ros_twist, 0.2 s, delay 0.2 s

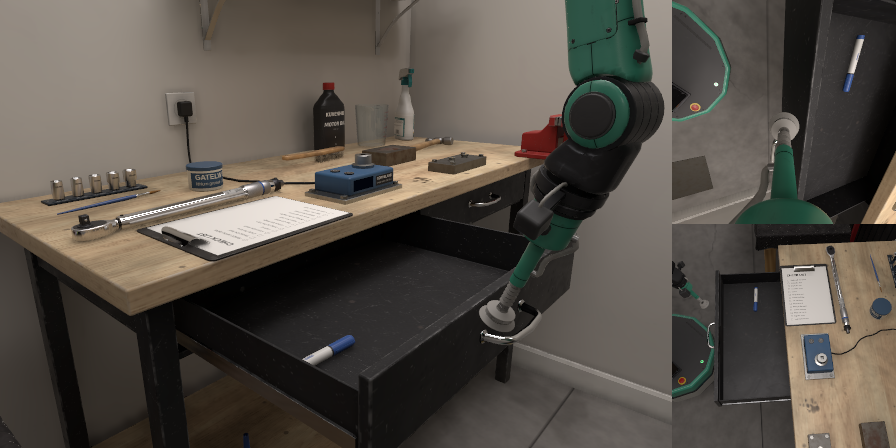R 224 -259 119, 20 -32 -93, 74 -57 36, 40. Camera 444 283 412, -4 -96 -29, -100 5 -1

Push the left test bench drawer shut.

twist: {linear: {x: 0.058, y: -0.057, z: -0.067}, angular: {x: -0.08, y: -0.14, z: -0.09}}
gripper: {position: 0.040}
